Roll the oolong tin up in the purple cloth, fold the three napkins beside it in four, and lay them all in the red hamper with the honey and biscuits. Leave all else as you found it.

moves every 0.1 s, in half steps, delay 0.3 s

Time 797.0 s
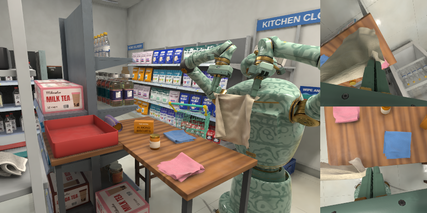C511 R565528486469593478436497577002e542498554 L594528446469592478488474404002e654501403

R500500500488534492500
R500500500488534492500
R503498501490534491500
R501498502490534491500
R501498502489534494500
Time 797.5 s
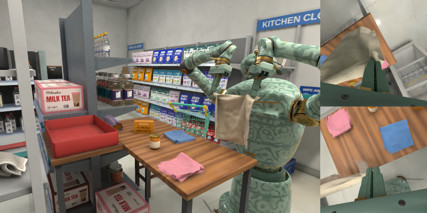C511 R565528486469593478467511594002e541499553 L594528446469592478488474404002e654501403

R500500500489534494500
R502500499488534492500
R503498501488534492500
R501498502489532494500
R501500502489532494500
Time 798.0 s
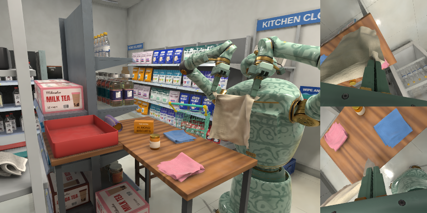C511 R565528486469593479496521598002e540500552 L594528446469592478488474404002e654501403

R502500499488534492500
R502498499488534492500
R501498502488534492500
R501498502488534492500
R501500502488534492500
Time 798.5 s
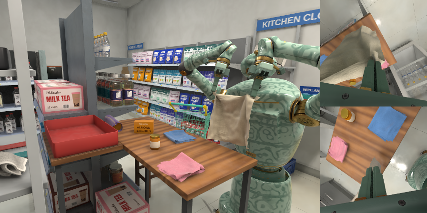C511 R565528486469593478531531590002e539501551 L594528446469592478488474404002e654501403

R502500499489534494500
R502500499489534494500
R501498502488534492500e494510491
R501498502488534492500
R501500502488534492500
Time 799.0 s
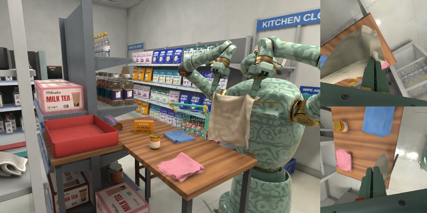C511 R565528486469593478557536574002e539502550 L594528446469592478488474404002e654501403

R502498499488534492500
R501498502491532493500
R501500502494520496500
hold
hold
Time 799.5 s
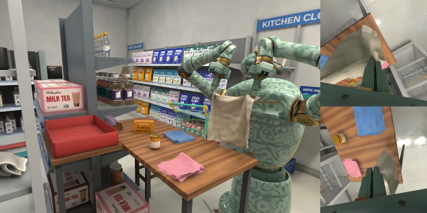C511 R565527486469593478581537544002e537504547 L594528446469592478488474404002e654501403

hold
hold
hold
hold
hold
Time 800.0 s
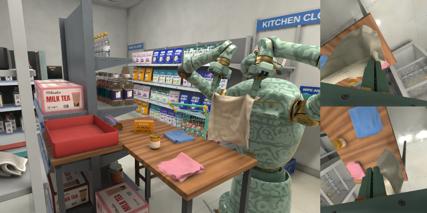C511 R565528486469593478584537539002e537505547 L594528446469592478488474404002e654501403

hold
hold
hold
R507502506499510496500 L506504504497502499500
R512504515497518493500 L514508507497504499500
R514506518499520492500 L517508510e513494501
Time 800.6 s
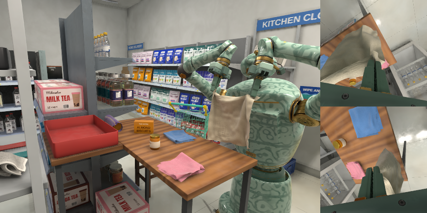C511 R565528486469593478584537539002e537505547 L594528446469592478488474404002e654501403

R514508518499520492500 L517508510499504498500e516492502
R515508516498520490500 L517510510499504498500e513494501
R513508516498522490500 L517510510499504498500e511496500
R514506518498522490500 L517508510e511496500
R516506517499520492500 L517508510498504501500e512496502
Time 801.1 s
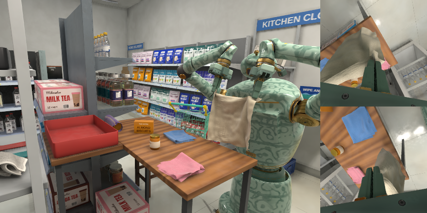C511 R568529489472594481591533526002e537506547 L597530447469592478486472405002e656500403

R515508516499520492500 L517510510498504501500e512494504
R513508516499520492500 L518510508499504498500e513494501
R514506518498520490500 L516508509499504498500e512494502
R514506518499520492500 L516508509499504498500e512496502
R507504512500514496500 L510506504
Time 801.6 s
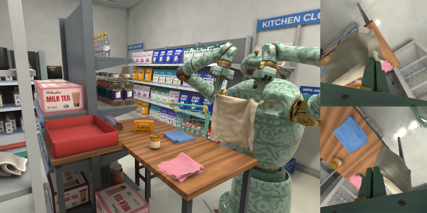C511 R572532494477596485597524506002e535509545 L602534450468592478482471406002e660498404

R502502506
hold
hold
hold
hold
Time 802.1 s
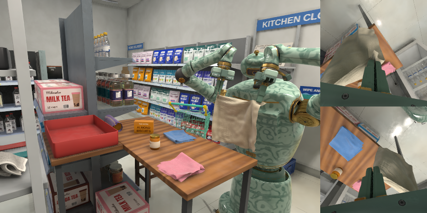C511 R574533496480597486598519494002e534511545 L604535452468592479480472406002e661498404

hold
hold
hold
hold
hold
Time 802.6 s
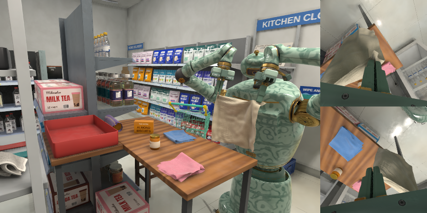C511 R574533496480597486598519494002e534511545 L604535452468592479480472406002e661498404

hold
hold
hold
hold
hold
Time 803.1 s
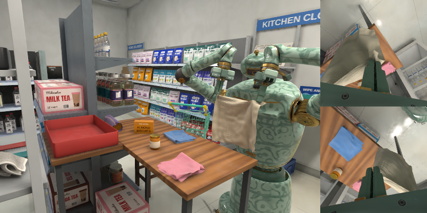C511 R574533496480597486598519494002e534511545 L604535452468592479480472406002e661498404

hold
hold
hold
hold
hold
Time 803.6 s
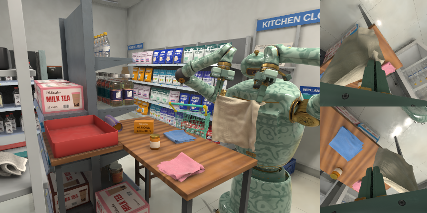C511 R574533496480597486598519494002e534511545 L604535452468592479480472406002e661498404

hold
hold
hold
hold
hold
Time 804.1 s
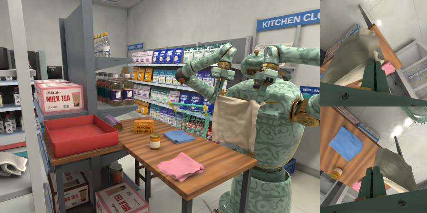C511 R574533496480597486598519494002e534511545 L604535452468592479480472406002e661498404

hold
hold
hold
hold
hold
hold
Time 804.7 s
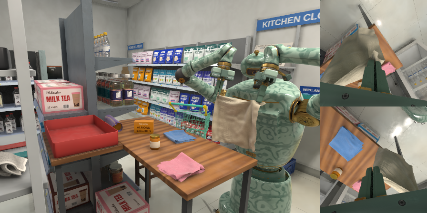C511 R574533496480597486598519494002e534511545 L604535452468592479480472406002e661498404

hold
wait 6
R500526500497496508500 L501524497497506497500
R499552498494494513500 L500548496493514494500
R497554497493494514500 L498550494493518492500
R497538497494494513500 L496538495495516493500
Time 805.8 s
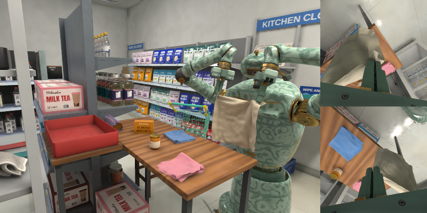C511 R574533496480597486598519494002e534511545 L604536452468592479480471406002e661498404

R492524497 L493524492498510494500
R486514493501498502500 L489514487500504496500
R480510487503500497500 L478508483502500495500
R474506482503500497500 L475506480502500495500
R468504480503500497500 L472506479
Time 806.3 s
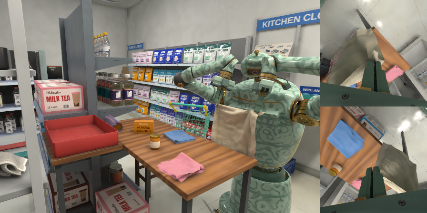C511 R573544495472594480596529498002e531518542 L603546450470593480467470411002e656504400

R468506478 L471506477501500497500
R466506479502500499500 L469506476
R465506477502500499500 L467506472501500497500
R465506477502500499500 L466508473
R463508476502500499500 L465508471499500498500
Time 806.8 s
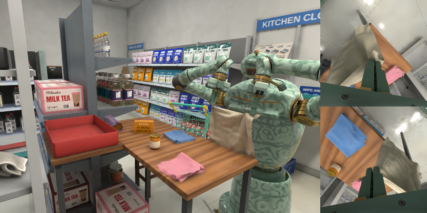C511 R564547489475595482597525499002e529522544 L594548445474595482466474410002e652509398

R460508475502500499500 L463508472499500498500e480524493
R459508473 L462508470499500498500e478526494
R459510473502500499500 L462508470499500498500
R462512474 L464510469499500498500
R462512474502502499500 L465514471501500497500
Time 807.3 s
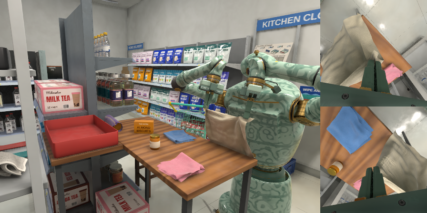C511 R555549482477596484597523499002e528524545 L586550438476596484465476410002e649514396

R462516474501502497500 L465518471501500497500
R460520475501500497500 L463520472501500497500
R460522475503500497500 L463522472500500496500
R462524474504500499500 L465524471500500496500
R463524476504500499500 L465524471501500497500
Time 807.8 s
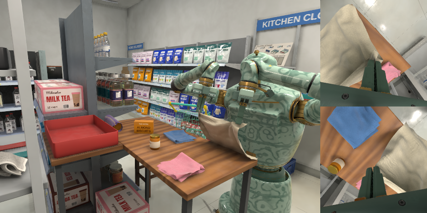C511 R545553475480597485598520499002e528527544 L576554431478596485464478409002e643520396

R465524477 L467522472501500497500
R465522477501500497500 L469522476501500497500
R466520479 L469522476501500497500
R468518480502500499500 L471520475e478524504
R471518481502500499500 L473518476499498498500e478526504
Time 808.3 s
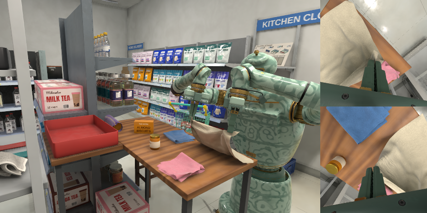C511 R536560468482598488598518500002e528531541 L566560424482598488463482409002e637526396

R471518481502500499500 L474516478499498498500
R470518484 L475516480499500498500
R472516483502500499500 L477516479499500498500
R474514484 L479516480499500498500
R477514485 L480516482
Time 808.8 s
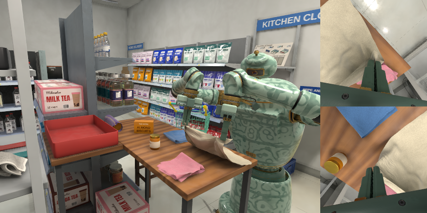C511 R528565463485598489599515500002e528534537 L558566419484598489464484408002e632532397

R484508493 L487510488499500498500
hold
hold
hold
hold
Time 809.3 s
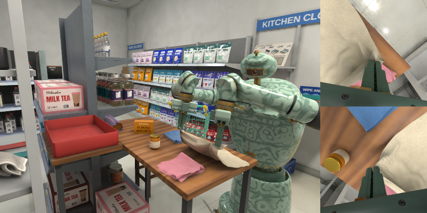C511 R523568459486598490599514500002e529536534 L553569415485598490463485408002e628535399

hold
R513498512502500499500 L513498506500498500500
R528498521 L524498512502496499500
R534498525503500497500 L530498516503496497500
R533500528 L529500519502496495500
R533500530503500497500 L529500519501494497500
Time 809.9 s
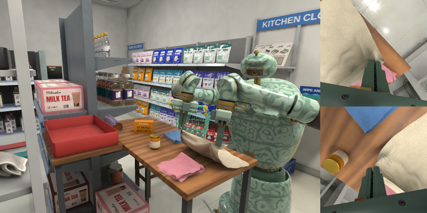C511 R526568461486599490599514500002e528536535 L555569416485598490464485408002e629535398

R535502529 L531502518501494497500
R538508530504500499500 L533508519503494497500
R538518530504500499500 L533518519503494497500
R538526530503500497500 L533528519501492497500
R535532529 L533534519501492497500
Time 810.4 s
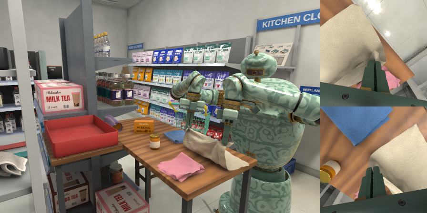C511 R536569468488599492599512501002e526537539 L563570422487599492468488406002e634533396

R533532528 L531532518501494497500
R532528526503500497500 L528530517503496497500
R529526525 L527528515501496497500
R526524522 L524526512501494497500
R515516516 L516516507
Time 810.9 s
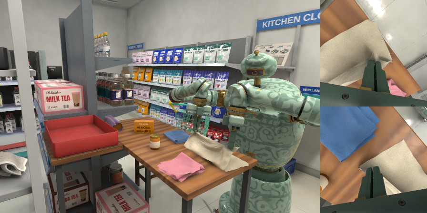C511 R544577474490599493599510501002e525543542 L570577427489599493473490404002e637535394

hold
hold
R499500503 L503500497
hold
R503502503502500499500 L505502496499498498500
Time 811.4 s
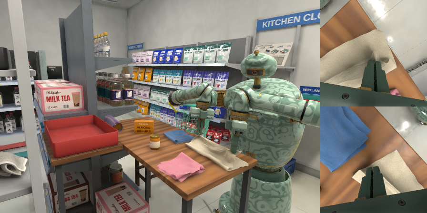C511 R548581477491599493600509501002e525547544 L573582429490599494476492403002e639537392

R519512505506500498500 L514510497501494497500
R535520506507498495500 L522518496502488495500
R539522506505498496500 L526520494504486494500
R535522506504498494500 L525520497504486494500
R530522505504496494500 L523522497504488494500
R527520504506496493500 L521522498504488494500e512518493
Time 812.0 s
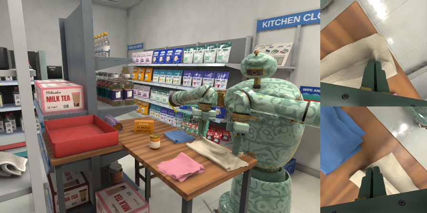C511 R552583477493600495600507501002e525548542 L576584429492600495480493402002e641538392

R523518504507498495500 L518520497504490494500
R517516504505498496500 L514520497502492495500
R510514503 L508518499500494496500
R505512502 L504514499
R503510503 L504512499
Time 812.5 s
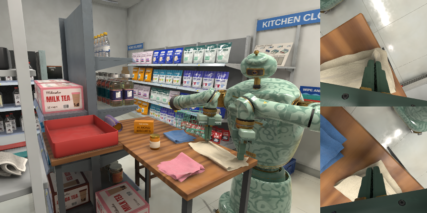C511 R561589478499600500600501504002e526554538 L581590428498600499491499400002e644541390

L503512497500500500500
R501504502
hold
hold
hold
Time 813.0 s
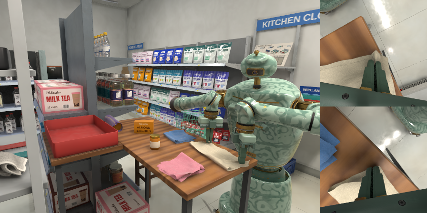C511 R562592478500600500600500504002e526556538 L582593428499600500492500400002e644543389

R496500501500500500510 L502506495498500501510
R496500501500500500512 L503506492498500501512
R496498501 L504506494499500498500
R496498501500500500506 L502506495499500498508
L502506495
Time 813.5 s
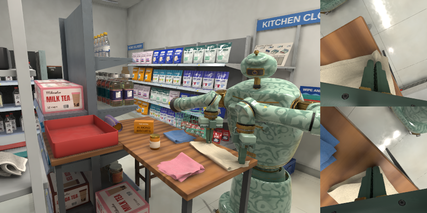C511 R562592478500600500600500504014e526556539 L582593428498600500492500400013e645543389

R499498503500500500506 L502506495500500500509
R499498503 L504506494
R499498503500498500504
R497496503
R497492503501500502503 L501504497497500499503
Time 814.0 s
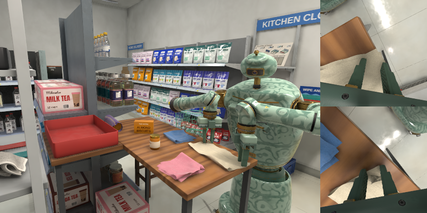C511 R561592479500600500600500504026e526556540 L583593427499600500492500400030e646543389

R497484503 L501494497
R497476503500500500503 L500482500500500500503
R497470503 L499468503
R498466501500498500504 L500460504500498500503
R497468497500490500500 L500462504498490501500
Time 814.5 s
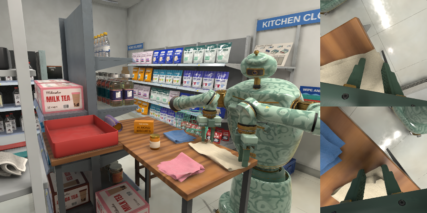C511 R560590480499600500600501505033e526554540 L583593426499600500492500400033e646543389

R494474496502480499503 L498468505500480500504
R491476493500474500500 L495474509500476500500
R490478491500472500504 L494474511500478500503
R489478487500472500500 L492474512500478500500
R487478484500474500503 L493476514500476500504
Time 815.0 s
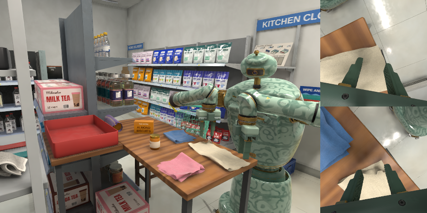C511 R559582479500600500599500515042e526547540 L582583427499600500502500400043e645535390

R484482481500474500500 L491480516500476500500
R486484482501476502500 L490482517500478500500
R491490488501484502500 L493488509
L500494504500496500500
L501498502
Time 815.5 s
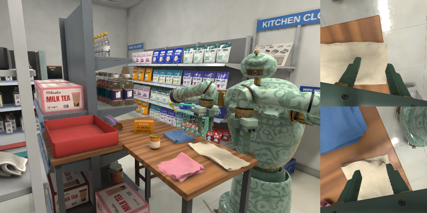C511 R555577475500600501592499539049e527540538 L580577431499600499523500403050e642528393

hold
R500500500498498501503
R494500491500486500500 L498500507501498502500
R489498483500474500500 L495502515500496500503
R489498477500468500500 L492502518500496500500
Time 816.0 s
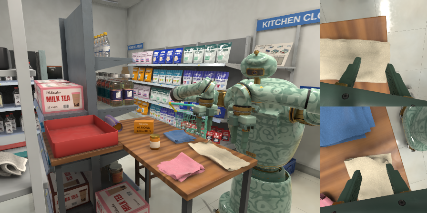C511 R554576474499600500590500544053e527540538 L579576432499600499527500404050e641527394

R489500477500466500500 L492502518500496500500
R489500477500464500500 L494502517
R489500477500466500504 L494502517500496500504
R493500477500466500500 L494504517500496500500
R495500476498466501500 L496504517501496502500
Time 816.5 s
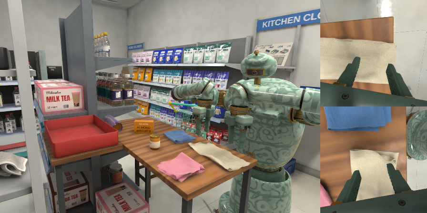C511 R551576469500600501576500565052e528537535 L577577436499600500530500405053e639526395

R495500476498466501500 L496504517501496502500
R497500475500466500504 L496504517500496500503
R497500477500466500500 L496506517500496500500
R498502479500466500500 L498506516500496500500
R500502478498466501500 L498506516500496500500
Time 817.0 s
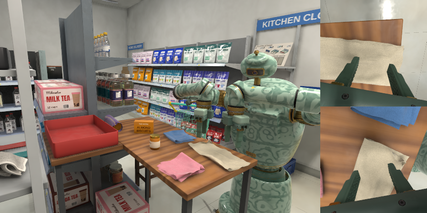C511 R549576462500600500551500586061e530535531 L576578440499600500533500406060e635526397

R502502478498466501500 L498504516500496500500
R502502478500466500500 L500506515
R504504477500466500500 L500506515500498500503
R506508476500466500500 L500508515500496500500e489508504
R507510476500466500500 L500508517
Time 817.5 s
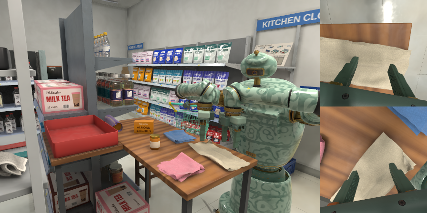C511 R548577455500600501518500598060e533533525 L575580445499600499537500407060e632526399

R509512475498466501500 L500508517501498502500
R509514475498466501500 L501510514501498502500
R509516475500466500500 L501510514500496500500
R513516473500466500500 L501510514
R514518475498466501500 L502510516500498500500
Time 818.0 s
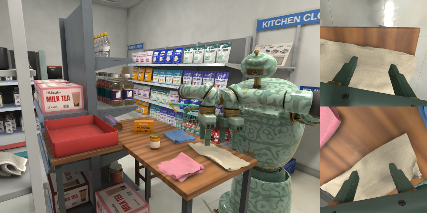C511 R550581448500600500485500599060e537533519 L575583449499600500539500408063e629527400

R513518478500468500500 L503510514500498500500
R509510486500480500500 L504506509
hold
hold
hold
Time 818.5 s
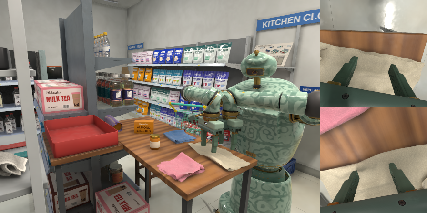C511 R553585442500600501459499591060e541534513 L575586452499600500541500409063e627528401

R500512500 L500512500
R500524500 L499524498
R500526500 L497526499
R500522500 L500520500
R501518502 L500516500
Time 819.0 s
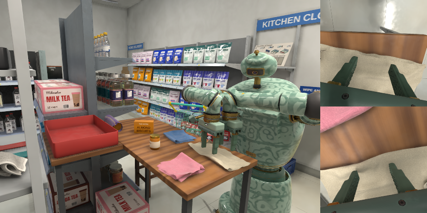C511 R553587442500600501458499591060e541535513 L575588452499600500541500409063e627528401

R500514500 L500514500
R500510500 L500512500e500500500
R503508501 L503510501501500502497
R503506501 L503508501500500500496
hold
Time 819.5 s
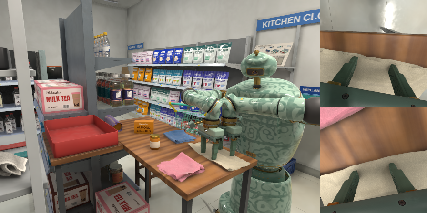C511 R553592442500600501459499591060e540538513 L575593452500600500541500409063e626532401

L500506500499500498503
hold
hold
hold
hold
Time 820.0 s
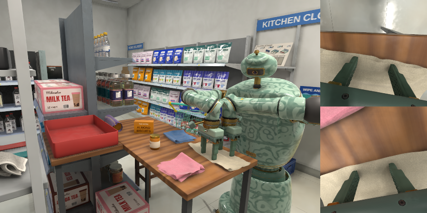C511 R553593442500600500459500591060e540539513 L575593452499600500541500409062e627532401

R500506500500500500493 L502508499498500501492
hold
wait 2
R501506502502500499493 L502508499499500498492
hold
hold
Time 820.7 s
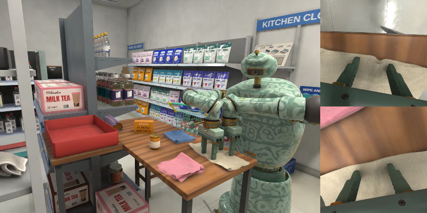C511 R553593442500600500458500591054e540539513 L575593452498600500541500409054e627532401

R500506500500500500492 L502508499500500500493
hold
hold
hold
R501506502500500500493 L499508498499500498493
